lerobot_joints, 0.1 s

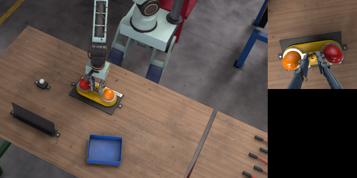R joints 43 37 53 106 -36 56 -161, 502 -33 72, 0 0 -100, 10 -99 0, 25. Torso joints 320. Camera 1472 436 1646, -55 -16 -82, -42 90 10
{"j1.pos": 43.5, "j2.pos": 37.3, "j3.pos": 52.6, "j4.pos": 105.6, "j5.pos": -36.1, "j6.pos": 55.6, "j7.pos": -160.8, "grip.pos": 18, "t1.pos": 320.0}

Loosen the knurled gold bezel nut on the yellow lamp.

{"j1.pos": 46.3, "j2.pos": 39.6, "j3.pos": 56.7, "j4.pos": 105.4, "j5.pos": -38.7, "j6.pos": 57.3, "j7.pos": -168.9, "grip.pos": 26, "t1.pos": 319.2}
